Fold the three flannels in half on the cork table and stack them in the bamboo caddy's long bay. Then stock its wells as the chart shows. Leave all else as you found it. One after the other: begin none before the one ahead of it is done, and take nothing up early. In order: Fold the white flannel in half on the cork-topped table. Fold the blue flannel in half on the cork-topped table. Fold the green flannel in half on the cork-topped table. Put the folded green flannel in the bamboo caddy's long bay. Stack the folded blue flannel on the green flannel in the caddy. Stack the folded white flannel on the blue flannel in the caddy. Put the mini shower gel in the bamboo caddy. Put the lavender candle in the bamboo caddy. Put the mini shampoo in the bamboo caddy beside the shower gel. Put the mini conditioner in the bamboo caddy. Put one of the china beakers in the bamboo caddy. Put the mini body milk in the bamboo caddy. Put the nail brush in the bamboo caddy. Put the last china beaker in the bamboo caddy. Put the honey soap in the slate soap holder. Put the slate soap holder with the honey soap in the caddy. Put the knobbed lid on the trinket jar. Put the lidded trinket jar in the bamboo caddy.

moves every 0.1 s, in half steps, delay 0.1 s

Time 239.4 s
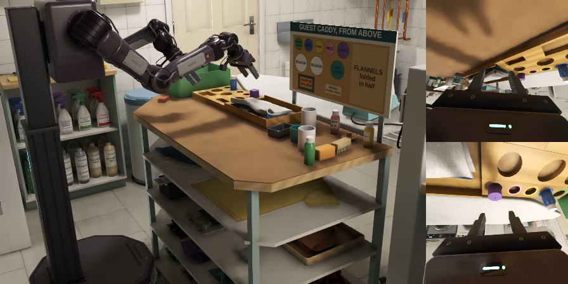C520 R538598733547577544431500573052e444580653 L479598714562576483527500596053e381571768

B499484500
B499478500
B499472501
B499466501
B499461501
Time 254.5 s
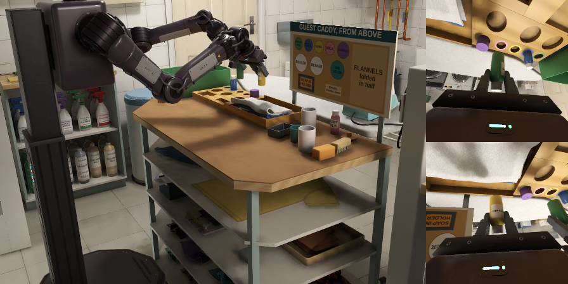C520 R545591707547577544432500573030e456582626 L525590742546577544430500572030e418553728

B501550500
B501546499
B502542499
B502538500
B501533500
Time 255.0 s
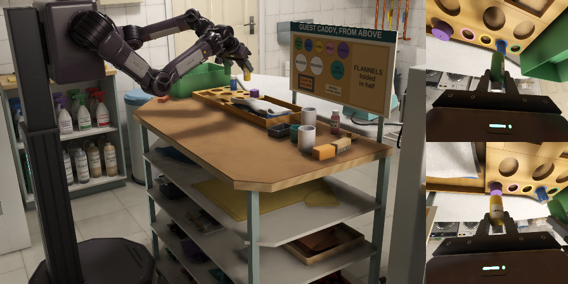C520 R532590730547577544432500573030e443582650 L512589766546577544431500572030e405553752

B501528500
B501523500
B501517500
B500512500
B500506500
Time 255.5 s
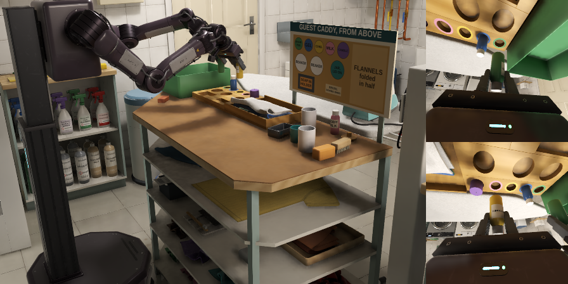C520 R525591744547577544432500573030e436582664 L505590780546577544431500572030e398553766

hold
hold
L502502500
L506510506
L511522513
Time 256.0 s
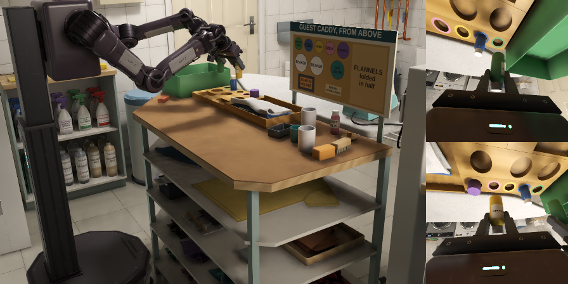C520 R525591744547577544432500573030e436582664 L506590781546577544431500572030e398553766

L519532515
L521538517
L521538517500498498500
L515534513
L510528506
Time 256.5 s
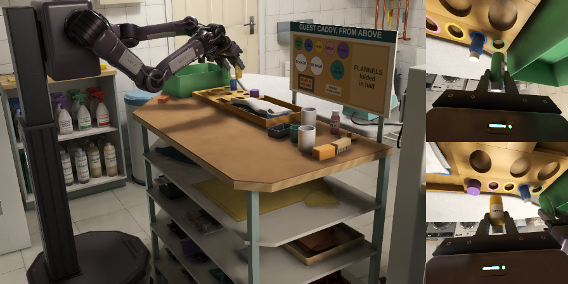C520 R525591744547577544432500573030e436582664 L512601786546577545430500571030e401552763

L502522502
L498518500
L496516498
L496514498
L496510498
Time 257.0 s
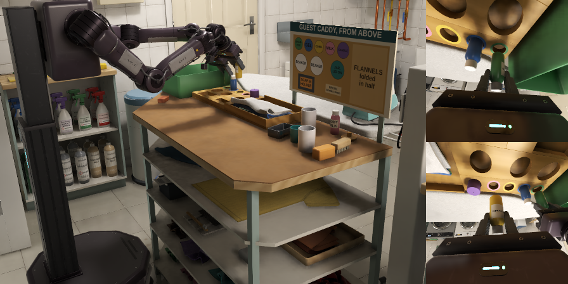C520 R525591744547577544432500573030e436582664 L513607787546577545430500571030e401554762

hold
L496500498
hold
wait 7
L494498500
L494500500
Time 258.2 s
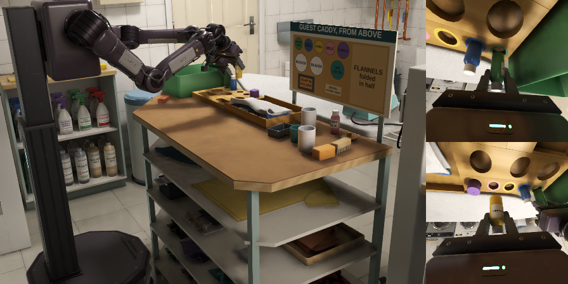C520 R525591744547577544432500573030e436582664 L513608787546577545430500571030e401554761

L494504498
L494504498
L494504498
L496506498
L496506498
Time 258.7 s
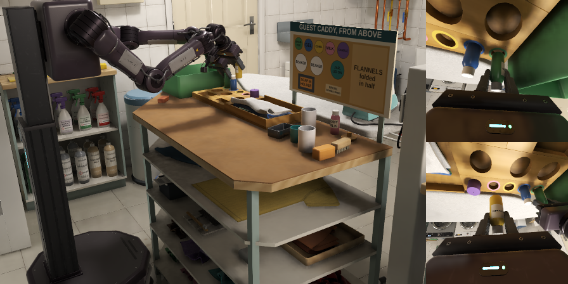C520 R525591744547577544432500573030e436582664 L513610787546577545430500571030e400555762

L496504498
L496504498
L496502498
L496500498
hold
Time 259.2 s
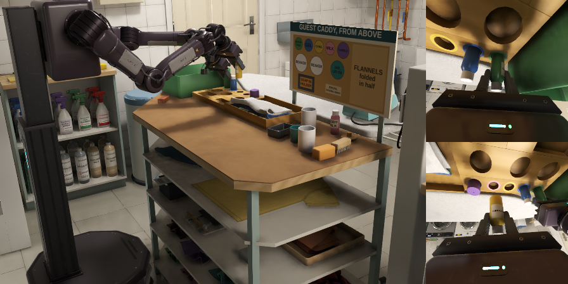C520 R525591744547577544432500573030e436582664 L513612787546577545430501571030e400555761

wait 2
L496498498
L496500498
L496502498
L496504498
L496504498
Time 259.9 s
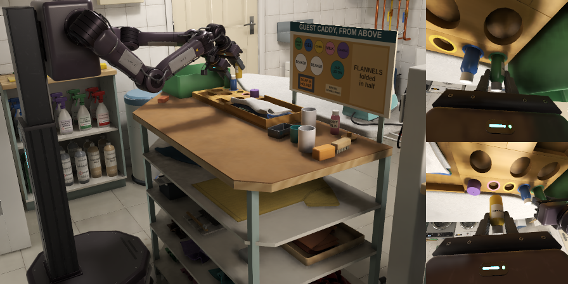C520 R525591744547577544432500573030e436582664 L513613787546577545430500571030e401556761

L496504498
L496504498
L494504498
hold
L496498498
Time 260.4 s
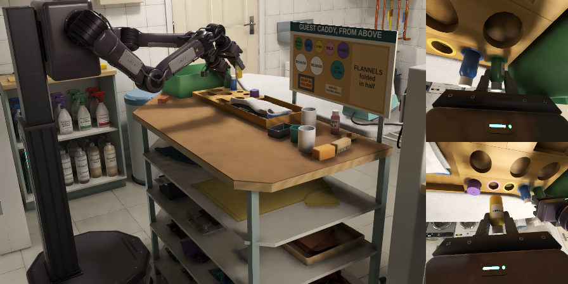C520 R525591744547577544432500573030e436582664 L513614787546577545430500571030e400556761

hold
hold
hold
L496498498502500500508
hold
L496496498500500500500
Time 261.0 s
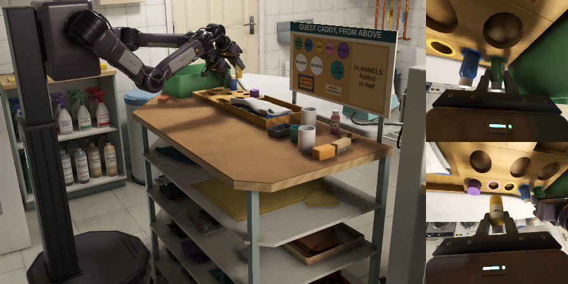C520 R525591744547577544432500573030e436582664 L513615787546576545430500571030e401556760

hold
hold
hold
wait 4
L494496498
L494494496
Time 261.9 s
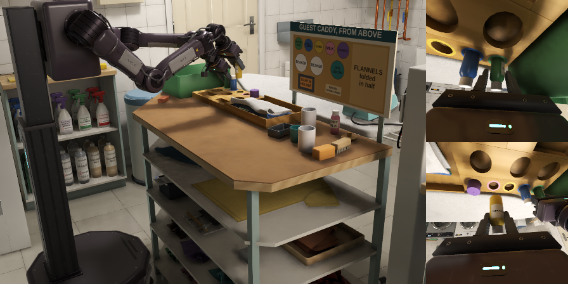C520 R525591744547577544432500573030e436582664 L513614787546577545430500571038e401556761

L492490494
L490484492
L486478491
L486472489
L485466487e500488508
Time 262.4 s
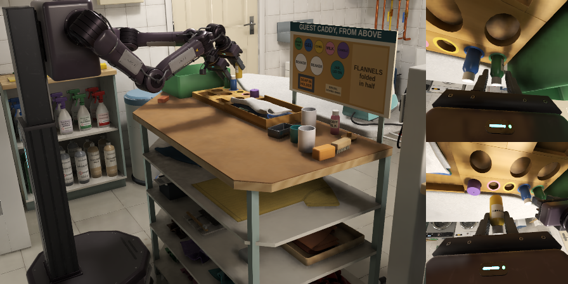C520 R525591744547577544432500573030e436582664 L511611785546577545430500571038e399557763

L483462483
R498500500 L479460483500502500500
R498504506 L477462481500504500500
R499510518 L477466487500510500506
R501518528500502500500 L476474491500516502500
